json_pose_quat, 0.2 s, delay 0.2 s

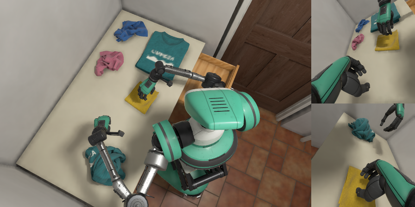R 394 164 900, -2 0 -100, -36 93 1, 36, tips 15 21 124, 21 72 125, 4 72 125, -12 73 121, -28 75 110. L 261 444 1000, -1 1 -100, -96 29 1, 28, tips 15 -25 124, 21 -68 125, 4 -69 125, -13 -68 122, -27 -71 109. Base. Camera -117 342 2187, 32 -15 -93, -37 -93 2
{"right": {"position": [0.394, 0.164, 0.900], "rotation": [0.010, 0.186, -0.983, -0.002], "gripper": 0.036, "thumb": [0.015, 0.021, 0.124], "index": [0.021, 0.072, 0.125], "middle": [0.004, 0.072, 0.125], "ring": [-0.012, 0.073, 0.121], "little": [-0.028, 0.075, 0.110]}, "left": {"position": [0.261, 0.444, 1.000], "rotation": [0.002, 0.596, -0.803, -0.008], "gripper": 0.028, "thumb": [0.015, -0.025, 0.124], "index": [0.021, -0.068, 0.125], "middle": [0.004, -0.069, 0.125], "ring": [-0.013, -0.068, 0.122], "little": [-0.027, -0.071, 0.109]}, "base": [0.000, 0.000, 0.000]}

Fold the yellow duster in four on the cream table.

{"right": {"position": [0.395, 0.243, 0.871], "rotation": [0.005, 0.268, -0.963, -0.002]}, "left": {"rotation": [0.002, 0.596, -0.803, -0.007], "index": [0.021, -0.069, 0.126], "little": [-0.027, -0.070, 0.109]}}
